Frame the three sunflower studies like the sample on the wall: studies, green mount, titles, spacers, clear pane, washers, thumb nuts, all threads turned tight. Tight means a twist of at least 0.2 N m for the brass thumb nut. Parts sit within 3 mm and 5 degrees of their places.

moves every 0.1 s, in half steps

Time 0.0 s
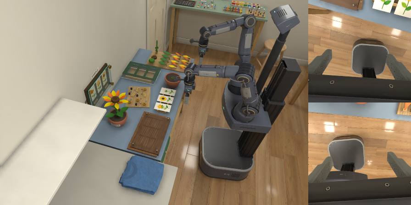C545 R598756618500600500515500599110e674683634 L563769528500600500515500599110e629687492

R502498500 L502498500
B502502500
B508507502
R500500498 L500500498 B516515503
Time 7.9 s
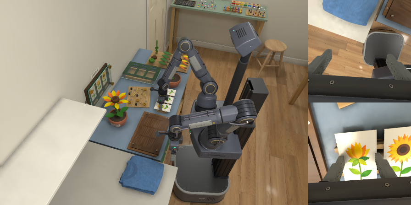C545 R525824557500600500529500596061e558696576 L532769423500600500505500600110e605683420

hold
R504502500500500500497
hold
R502502500500500500497
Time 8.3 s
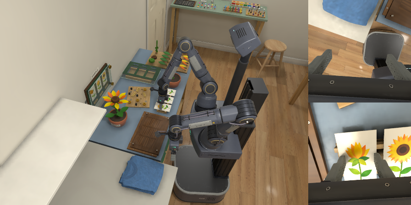C545 R525824557500600500528500596054e558696576 L532769423500600500505500600110e605683420

hold
R502502500500500500497
hold
R502502502500500500497
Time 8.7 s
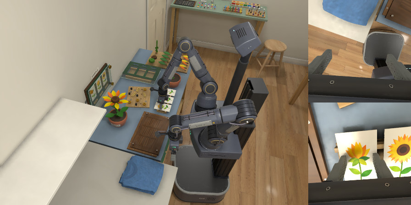C545 R525824557500600500528500596049e558696576 L532769423500600500505500600110e605683419

hold
R504502502500500500497
hold
R502502500500500500497
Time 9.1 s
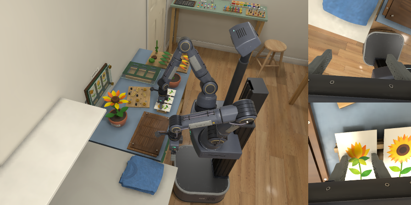C545 R525824557500600500528500596044e558696576 L532769423500600500505500600110e605683420

hold
R502502500500500500497
hold
R502502500500500500497
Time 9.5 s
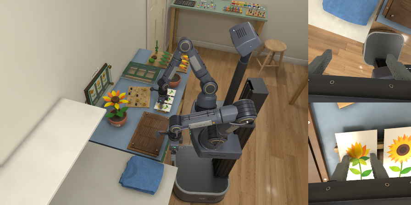C545 R525824557500600500528500596042e558696576 L532769423500600500505500600110e605683420

hold
R502502500500502500497
hold
R504502502500500500497
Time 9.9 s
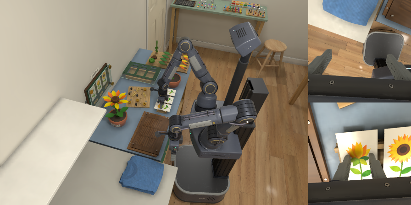C545 R525824557500600500529500596034e558696576 L532769423500600500505500600110e605683420

hold
R504502502500500500497
hold
R502502500500500500497
